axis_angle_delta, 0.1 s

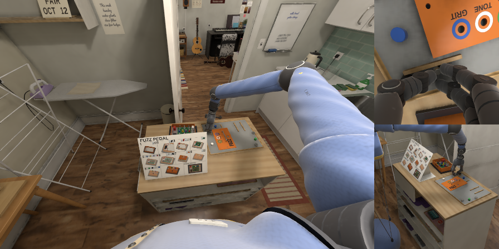R 834 -291 30, -8 9 -99, -95 30 10, 1, tips 0 -12 176, 15 15 179, -15 8 177. Base. Camera 138 -17 861, 68 -9 -73, -13 -99 0

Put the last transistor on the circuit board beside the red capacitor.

position: 0.0 0.5 2.2; rotation: 0.03 -0.63 0.78 0.4; gripper: 0.0; thumb: 0.0 0.2 -0.1; index: 0.0 -0.6 -0.2; middle: 0.0 0.0 0.0
base: 0.0 0.0 0.0
